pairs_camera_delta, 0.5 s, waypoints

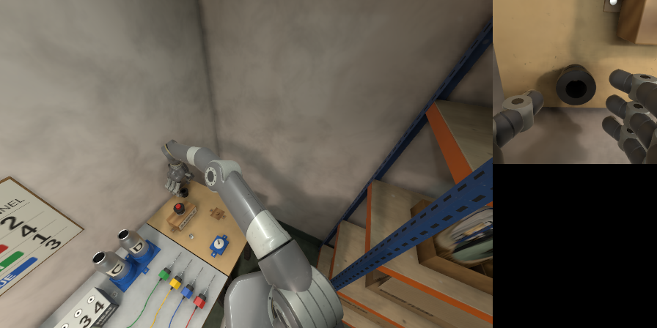R -380 134 1028, -9 72 68, -47 58 -67, 70, tips 0 -47 176, 30 45 178, 0 46 178, -30 45 178. Base. Camera 1627, 0 -72 -69

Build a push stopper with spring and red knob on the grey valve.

position x=-1 y=+24 z=+23 rotation rx=-0.1 ry=+0.1 rz=+0.0 grip=-4 thumb thumb_x=+0 thumb_y=+3 thumb_z=+0 index index_x=+0 index_y=-2 index_z=+0 middle middle_x=+0 middle_y=-1 middle_z=+0 ring ring_x=+0 ring_y=-2 ring_z=+0 | base forward=+0 left=+0 turn_left=+0.0
